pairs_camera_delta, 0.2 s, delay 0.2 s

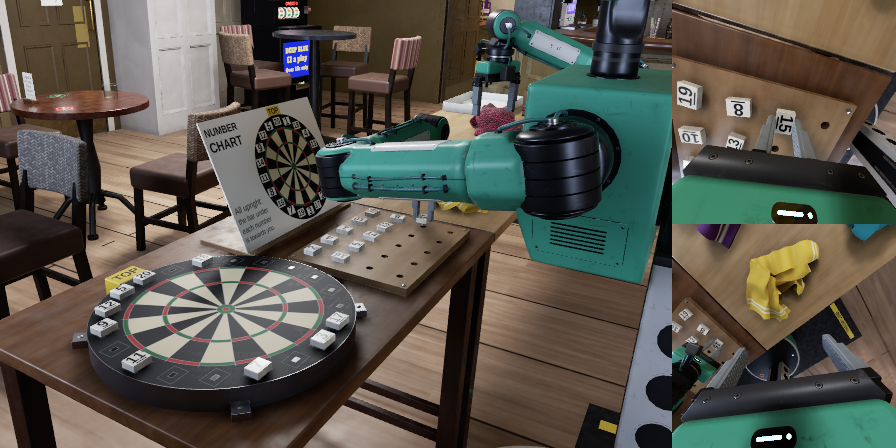R 410 -299 1577, -2 93 36, 86 -17 48, 110. L 212 -22 1475, -1 93 36, 90 17 -41, 25. Base. Camera 545, 2 -93 -37

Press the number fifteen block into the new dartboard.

R: position x=+0 y=+0 z=+0 rotation rx=+0.1 ry=+0.0 rz=+0.0 | L: position x=-21 y=-28 z=-52 rotation rx=+0.1 ry=-16.5 rz=-6.5 grip=-25 | base forward=+0 left=+0 turn_left=+0.0
